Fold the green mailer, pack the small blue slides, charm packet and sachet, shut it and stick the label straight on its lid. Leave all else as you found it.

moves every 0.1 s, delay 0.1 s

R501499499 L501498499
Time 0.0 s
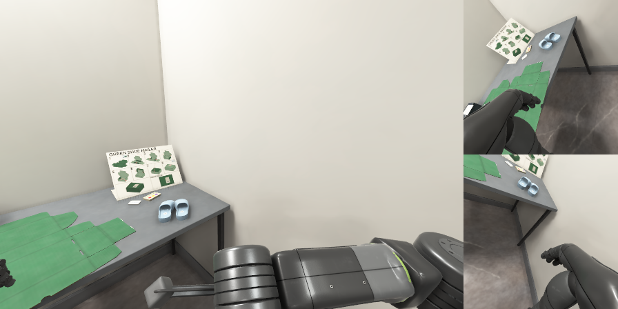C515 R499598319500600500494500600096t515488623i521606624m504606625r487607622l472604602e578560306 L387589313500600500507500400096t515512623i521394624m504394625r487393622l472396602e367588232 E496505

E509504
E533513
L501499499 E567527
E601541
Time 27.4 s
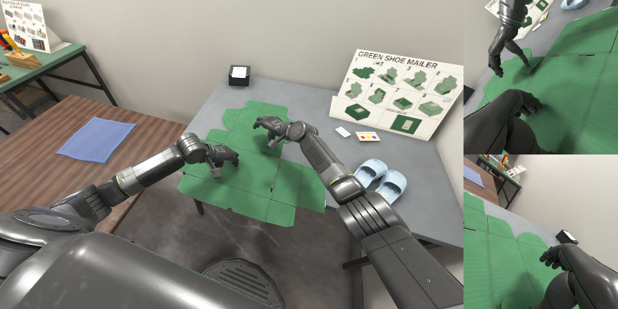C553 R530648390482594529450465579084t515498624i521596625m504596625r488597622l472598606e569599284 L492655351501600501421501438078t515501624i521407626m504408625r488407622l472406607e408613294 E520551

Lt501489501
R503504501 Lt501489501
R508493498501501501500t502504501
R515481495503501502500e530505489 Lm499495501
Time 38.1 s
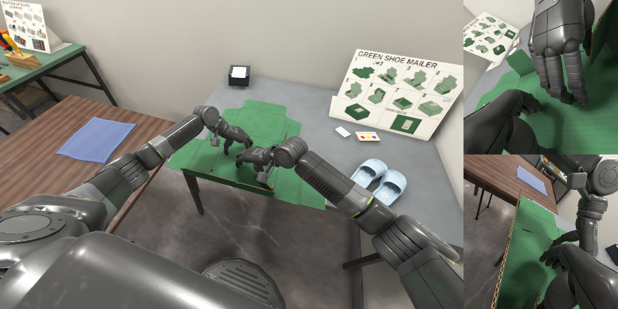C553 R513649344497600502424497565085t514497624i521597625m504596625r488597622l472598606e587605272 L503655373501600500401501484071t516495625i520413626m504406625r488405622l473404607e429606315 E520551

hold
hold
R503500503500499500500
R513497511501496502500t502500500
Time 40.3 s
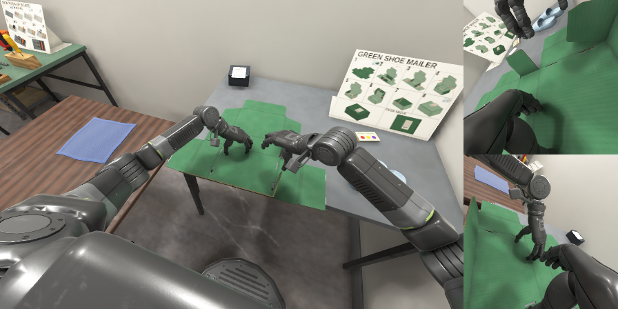C553 R534627346489598515443482580084t515497624i521597625m504596625r488597622l472598606e604600263 L503655373501600500401501484071t516495625i520413626m504406625r488405622l473404607e428607315 E520551

R500501502
hold
R498500499500501500500
R490495484500507500500
R482490469501514501500
R478492459502516501500
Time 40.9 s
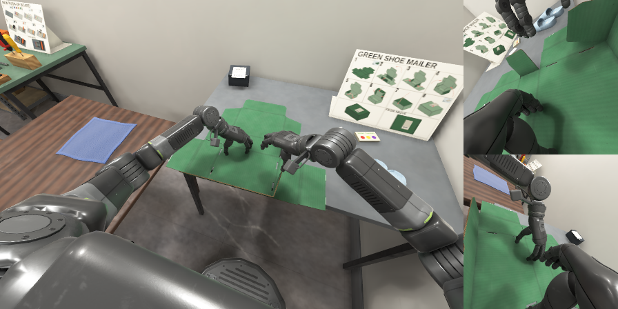C553 R532626343490598515446482582084t515497624i521597625m504596625r488597622l472598606e603601262 L503655373501600500401501484071t516496625i521413626m504406625r488405622l473404607e428607315 E520551

R479500458503514501500
R480508458502512501500
R481514459502510501500e487524480
R485521469501508500500
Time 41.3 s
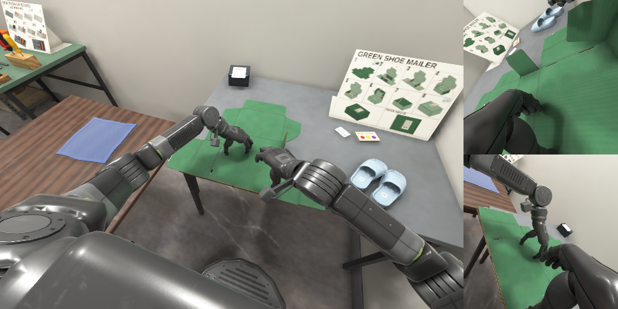C552 R524625326492597521464478591084t515497624i521597625m504596625r488597622l472598606e600611255 L503655373501600500401501484071t515495625i520413626m504406625r488405622l473404607e428607315 E520551

R491528482501506500500
R497535496500504500500
R501538506499503500500
R505527517
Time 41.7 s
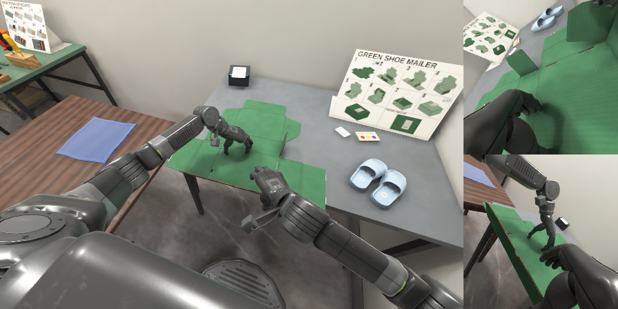C552 R519635316493597523473476593084t515497624i521597625m504596625r488597622l472598606e596618246 L503655373501600500401501484071t515495625i520413626m504406625r488405622l473404607e429607315 E520551

R507512524499501500500
R508500531
R508495533498500500500e501488522
R509492534498500499500
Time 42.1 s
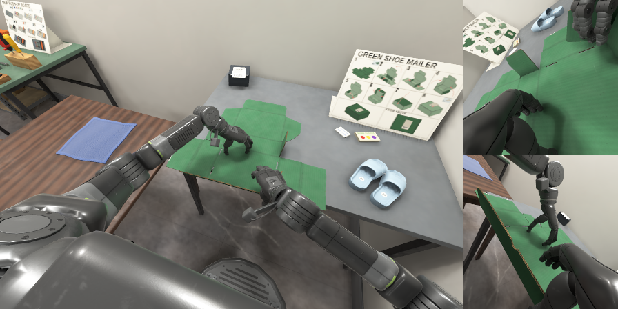C552 R522643325494597522475477594084t515497624i521596625m504596625r488597622l472598606e595618248 L503655373501600500401501484071t515495625i520413626m504406625r488405622l473404607e429606315 E520551

R510492532498500499500
R506495521
Rt500501500
hold
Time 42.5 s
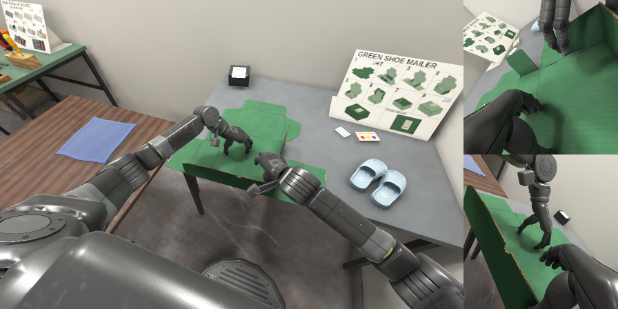C552 R525640335495598520475480595085t516496624i521597625m504596625r488597622l472598606e594614256 L503655373501600500401501484071t516495625i520413626m504406625r488405622l473404607e429607315 E520551

R500499501
R497497494499500500500t498504501
R494494486497500499500t498504501
R493490484496500499500t498504501
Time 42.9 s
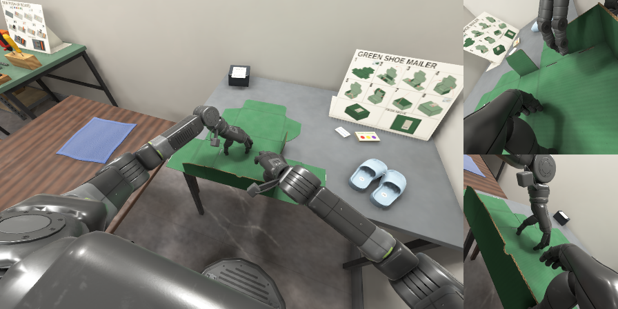C552 R524639335495598520475480595085t516496624i521597625m504596625r488597622l472598606e594614256 L503655373501600500401501484071t515495625i520413626m504406625r488405622l473404607e428607315 E520551

R494485489495500499500t499502500
R496477498494500499500t500499500
R497473506494500498500
R499481507
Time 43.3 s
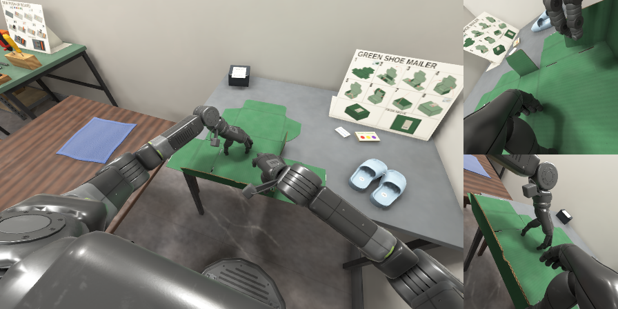C552 R522634330496599515475485596082t514499625i521596625m504596625r488597622l472598606e593613259 L503655373501600501401501484071t515495625i520413626m504406625r488405622l473404607e428607315 E520551

R500493504498500500500
Rt501500500
hold
hold
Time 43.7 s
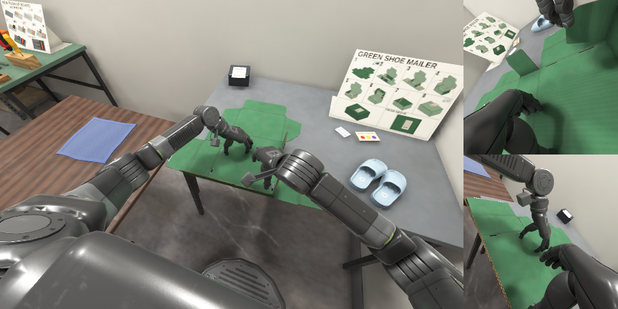C553 R521628331497599510475489596084t514497625i521597625m504596625r488597622l472598606e592610263 L503655373501600500401501484071t516495625i520413626m504406625r488405622l473404607e429607315 E520551

R500500502
R501500508498500499500t500499500i500499500r500498500l500498501 L497513497t499505499i501493499m500499500
R504500519495500498500t500508501i500494501m500498500e497489516 L498502498500500501500t499506499i501492499m500498500r500499500l500499500
R506499527493500498500t500501500i500498500l500501500 L499490499t500507499i501492499m500497500r500498500l500498499
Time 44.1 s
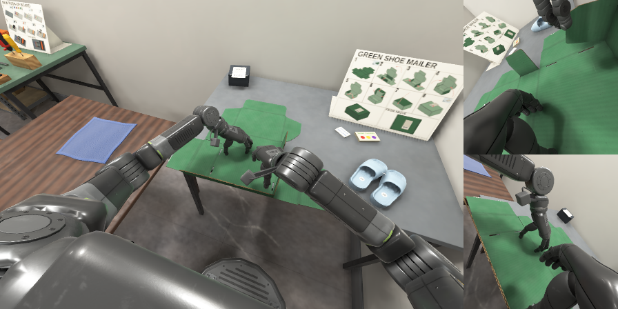C553 R522628332498600508475491596084t515497625i521596625m504596625r488596622l472597606e591610264 L503655373500600500401500484073t515497625i520411626m504406625r488405622l473404607e428606315 E520551

R506498528492500498500t500505501i500496501r500499500l500499500 L502479500500500500500t500504500
R504498519494500499500t500516501i500491501m500495500 L501475503499495500500i500498500
R502499508t500499500i500499500m500499500 L497483503497488500500
R501500500t500507500i500497500m500497500 L493490505495483501500
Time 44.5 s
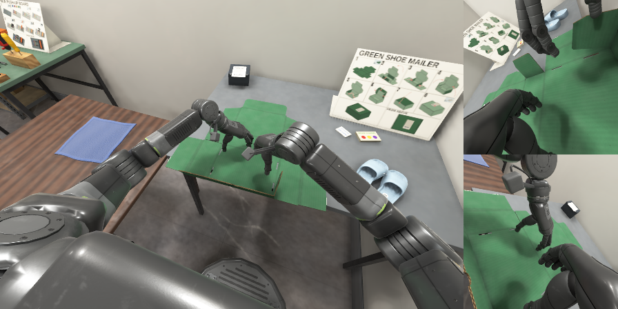C553 R523628341500600498474502597066t515509626i521588627m504592625r488595622l473593608e588604270 L503648373500600499402500480084t515503624i521404625m504404625r488403622l473404607e427605314 E520551

R501501498t500490498i500507499m500503500 L492493507495481501500
R501502499 L492494508495480502500
R500502499 L492494508495480502500
R500502499 L492494507494481501500
